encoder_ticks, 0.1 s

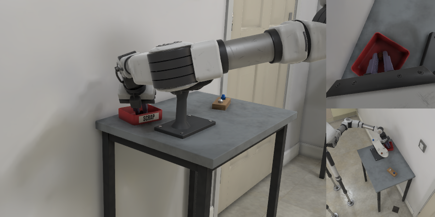R joints -31 79 98 90 83 51 -152, 776 -269 22, 5 -58 -81, -99 -15 5, 16. Torso joints 615. Base. Camera 369 862 392, 27 -92 -28, -96 -29 3
1695,2947,3166,3070,2988,2623,314,16,615,0,0,2048

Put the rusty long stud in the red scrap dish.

1695,2947,3166,3070,2988,2623,314,31,615,0,0,2048
